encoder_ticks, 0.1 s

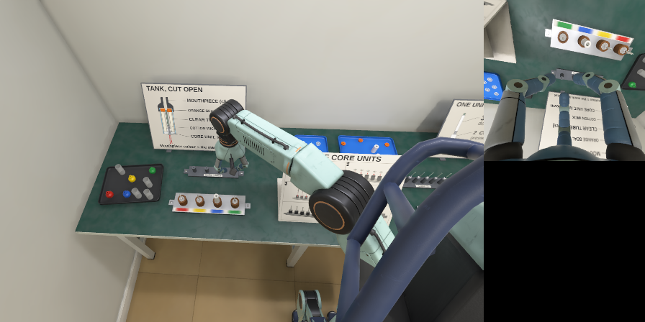R joints -47 43 50 -7 79 -23, 441 464 225, 2 3 -100, 34 94 3, 33, tips 0 -25 147, 21 12 147, -21 12 147. Torso joints 218. Base. Camera -34 390 996, 54 4 -84, 5 -100 -2
1516,2532,2615,1964,2945,1788,33,0,-25,147,21,12,147,-21,12,147,218,0,0,2048

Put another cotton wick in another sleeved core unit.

1566,2521,2595,1973,2974,1746,33,0,-25,147,21,12,147,-21,12,147,218,0,0,2048
